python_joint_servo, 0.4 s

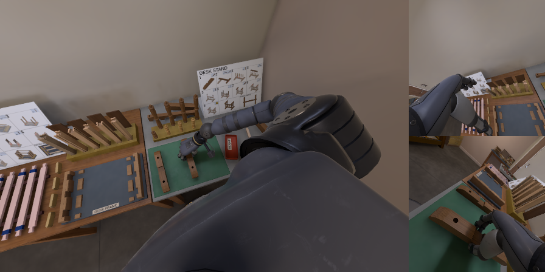R joints 25 50 -74 94 70 -24 -38, 370 -166 40, 1 2 -100, 37 93 3, 29, tips 15 24 124, 23 68 125, 7 68 125, -10 42 56, -22 42 51. L joints 100 47 -66 101 73 -97 49, 562 217 616, 0 0 -100, -100 0 0, 96, tips 15 12 123, 21 -106 124, 4 -106 125, -13 -107 122, -28 -104 102. Torso joints 910. Base. Head -41 62. Camera 99 -43 800, 36 -31 -88, -65 -76 0
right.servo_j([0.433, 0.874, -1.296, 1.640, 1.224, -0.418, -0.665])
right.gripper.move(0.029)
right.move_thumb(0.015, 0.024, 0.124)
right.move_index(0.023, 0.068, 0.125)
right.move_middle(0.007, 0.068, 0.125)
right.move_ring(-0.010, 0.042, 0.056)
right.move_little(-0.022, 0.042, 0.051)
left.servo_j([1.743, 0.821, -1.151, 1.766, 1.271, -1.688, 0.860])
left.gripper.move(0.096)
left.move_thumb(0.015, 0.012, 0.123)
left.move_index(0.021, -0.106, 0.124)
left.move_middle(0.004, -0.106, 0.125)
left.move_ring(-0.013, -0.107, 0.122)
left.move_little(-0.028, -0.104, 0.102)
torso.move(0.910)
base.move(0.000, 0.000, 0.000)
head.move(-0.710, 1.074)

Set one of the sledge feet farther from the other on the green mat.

right.servo_j([0.345, 1.063, -1.273, 1.645, 1.689, -0.360, -1.171])
right.gripper.move(0.014)
right.move_thumb(0.015, 0.033, 0.122)
right.move_index(0.023, 0.064, 0.124)
right.move_middle(0.006, 0.065, 0.123)
right.move_ring(-0.011, 0.043, 0.055)
head.move(-0.708, 1.073)
